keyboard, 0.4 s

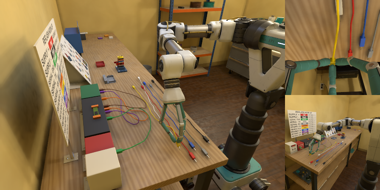R 137 498 475, 11 87 -49, 94 -25 -23, 6, tips 0 -11 198, 9 7 199, -6 3 197. Base. Camera 567, 0 53 85, 100 0 0

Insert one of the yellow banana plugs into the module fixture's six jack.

> a39 r22 w43 k1 e16 x6 index 1 -2 0 middle 1 -1 0
